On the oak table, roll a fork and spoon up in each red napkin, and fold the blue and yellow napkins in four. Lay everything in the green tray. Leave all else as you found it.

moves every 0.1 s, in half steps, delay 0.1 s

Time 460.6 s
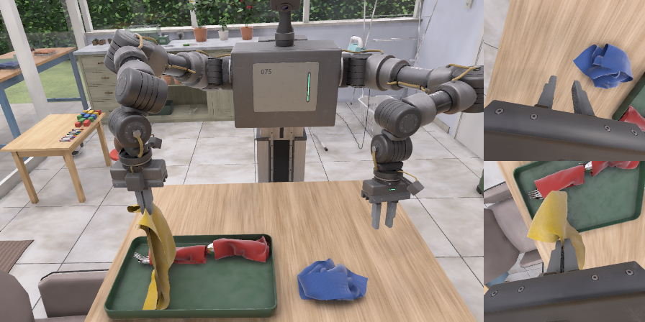C528 R437620416500600500600500496003e424540476 L584650433499598482402495480028e640567464

hold
hold
hold
hold
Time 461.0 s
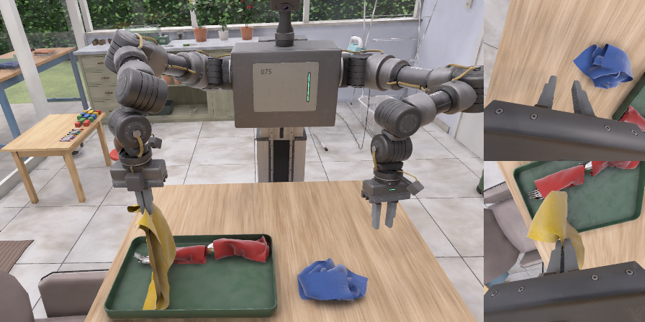C528 R437620416500600500600500496003e424540476 L584650433499598482402495480028e640567464

hold
R507506499
R516512497
R526520497
R532522497
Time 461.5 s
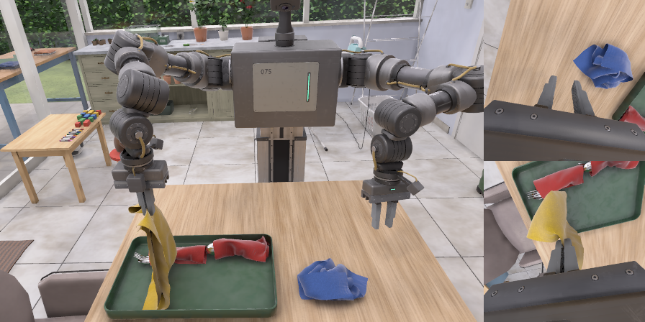C528 R438621416500600500600500496003e424541475 L584650433499598482402495480028e640567464

R537526498
R540526498
R543528498
R544526497
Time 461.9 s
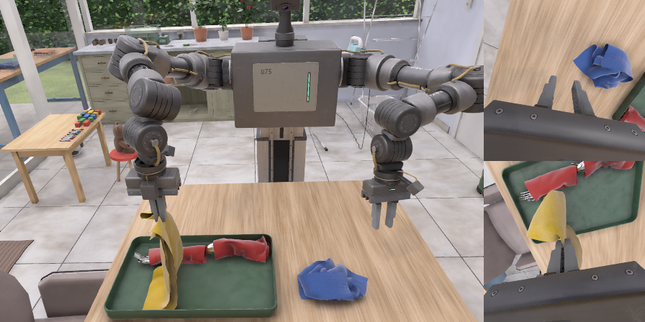C528 R445626416500600501600500496003e426544473 L584650433499598482402495480028e640567464

R543526496
R543524496
R544522497
R544522497
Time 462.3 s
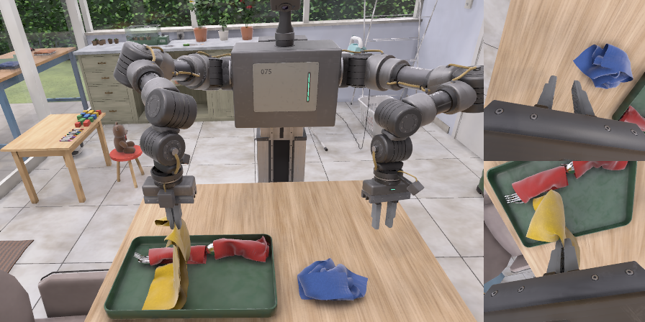C528 R455632415500600500600500496003e432548469 L584650433499598482402495480028e640567464

R544522497
R546520496
R547518497
R547518497
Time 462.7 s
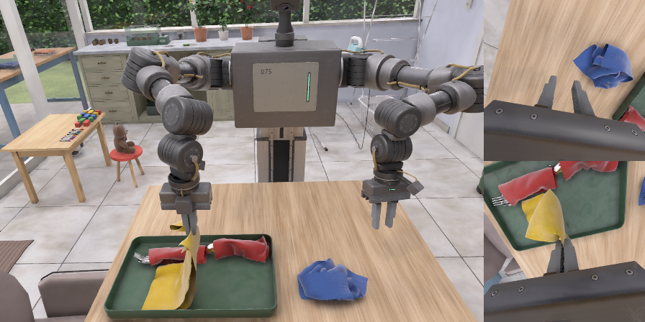C528 R462635415500600500600500496003e435550467 L584650433499598482402495480028e640567464

R547516497
R547518497e532506489
R547516497
R547514497
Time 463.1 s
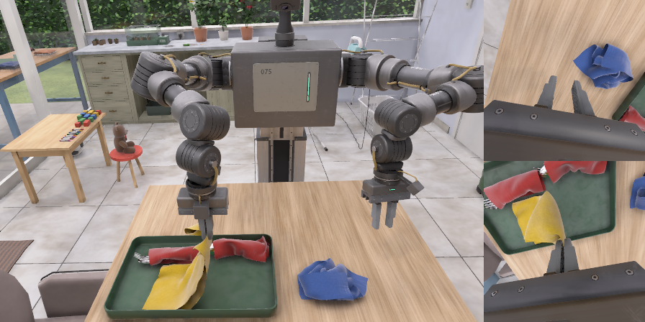C528 R472639414500600500600500496003e442552465 L584650433499598482402495480028e640567464

R547512497
R549512496
R549510496
R549508496
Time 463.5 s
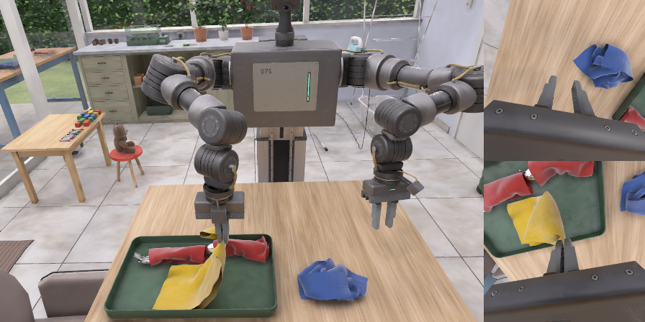C528 R481642414500600500600500496003e449554463 L584650433499598482402495480028e640567464

R550506498
R548506499
R543506498
R537504498
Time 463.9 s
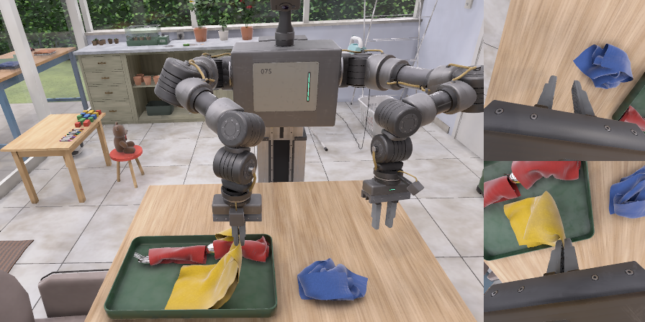C528 R491643413500600500600500496003e457556461 L584650433499598482402495480028e640567464

R528504500
R520502499
R510500500
hold
